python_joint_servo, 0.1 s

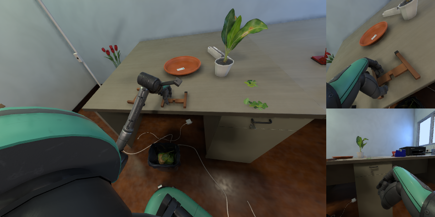R joints -29 1 26 118 108 -53 -58, 351 -235 678, 42 71 -57, 86 -10 51, 0, tips 21 44 81, 18 47 124, 7 44 75, -10 40 66, -22 39 60. L joints 17 22 12 125 11 -92 26, 506 348 776, 6 -5 -100, -90 -44 -3, 41, tips 15 -19 124, 23 -75 125, 6 -75 125, -10 -40 66, -21 -39 60. Torso joints 145. Base. Head 38 36. Camera 179 54 1180, 46 50 -73, 60 -79 -16
right.servo_j([-0.513, 0.018, 0.461, 2.059, 1.882, -0.924, -1.011])
right.gripper.move(0.000)
right.move_thumb(0.021, 0.044, 0.081)
right.move_index(0.018, 0.047, 0.124)
right.move_middle(0.007, 0.044, 0.075)
right.move_ring(-0.010, 0.040, 0.066)
right.move_little(-0.022, 0.039, 0.060)
left.servo_j([0.293, 0.377, 0.202, 2.189, 0.200, -1.614, 0.453])
left.gripper.move(0.041)
left.move_thumb(0.015, -0.019, 0.124)
left.move_index(0.023, -0.075, 0.125)
left.move_middle(0.006, -0.075, 0.125)
left.move_ring(-0.010, -0.040, 0.066)
left.move_little(-0.021, -0.039, 0.060)
torso.move(0.145)
base.move(0.000, 0.000, 0.000)
head.move(0.664, 0.628)

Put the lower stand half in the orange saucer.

right.move_thumb(0.022, 0.044, 0.081)
right.move_ring(-0.010, 0.040, 0.067)
left.servo_j([0.285, 0.373, 0.201, 2.184, 0.196, -1.601, 0.453])
left.gripper.move(0.042)
left.move_ring(-0.010, -0.040, 0.067)
head.move(0.662, 0.628)
